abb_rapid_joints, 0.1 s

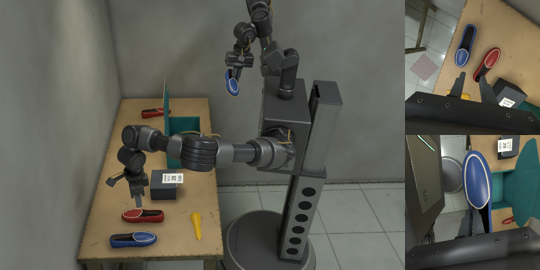R joints 159 19 -85 121 -67 62 -77, 260 -83 433, 12 3 -99, 95 29 12, 4. L joints 125 41 -131 82 -78 28 149, 560 436 184, 0 0 -100, 42 -91 0, 32. Torso joints 649. Base. Camera 198 1269 1158, 12 -79 -61, -99 -15 1
T_ROB_R: MoveAbsJ [159.4,19.1,-85.0,121.2,-67.4,61.9,-76.9], vmax, fine, tool0;
T_ROB_R: g_MoveTo 4.4;
T_ROB_L: MoveAbsJ [125.2,41.4,-131.5,82.3,-77.6,27.6,149.1], vmax, fine, tool0;
T_ROB_L: g_MoveTo 32.3;
Set_torso [649.1];
Set_base [0.0,0.0,0.0];

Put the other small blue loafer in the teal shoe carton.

T_ROB_R: MoveAbsJ [159.2,18.8,-85.4,120.9,-67.5,61.7,-77.3], vmax, fine, tool0;
T_ROB_R: g_MoveTo 0.0;
T_ROB_L: MoveAbsJ [125.1,41.5,-131.7,81.7,-77.5,27.7,148.5], vmax, fine, tool0;
Set_base [-6.9,0.1,-1.7];
